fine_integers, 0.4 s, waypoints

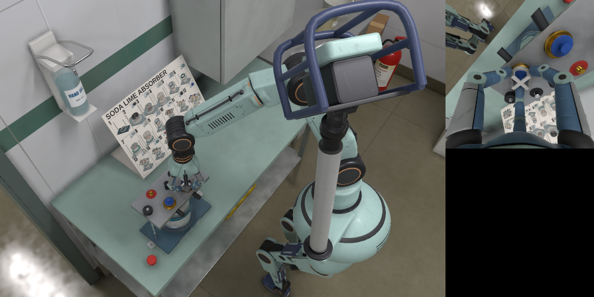R 321 335 231, 1 0 -100, 95 31 1, 34, tips 0 -24 146, 23 13 146, -22 13 146. Base. Camera -167 767 1283, 37 -47 -80, -78 -62 0
32072,33545,23084,18431,25376,53,3430,0,-2361,14620,2312,1301,14592,-2182,1285,14588,0,0,0

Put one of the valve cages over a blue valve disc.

32074,33546,22870,18429,25377,55,1953,0,-2208,14636,2108,1194,14525,-2035,1116,14530,-2,-6,-2
